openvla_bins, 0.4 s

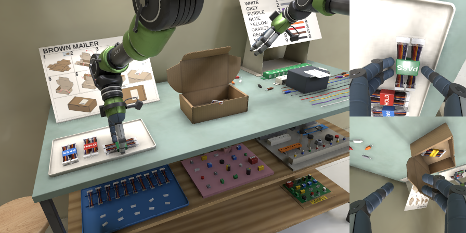R 306 -261 949, -62 61 50, -23 47 -85, 50, tips 0 -35 145, 12 34 147, -12 32 146. L -169 82 777, 3 89 45, 37 41 -83, 48, tips 0 33 145, 12 -32 146, -12 -32 146. Base. Camera 443, -8 -88 -47

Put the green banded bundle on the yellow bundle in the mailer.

128 128 128 128 128 128 102 128 128 128 128 128 128 128 128 128 128 128 128 128 128 128 98 128 125 128 128 131 128 128 131 128 128 128 128
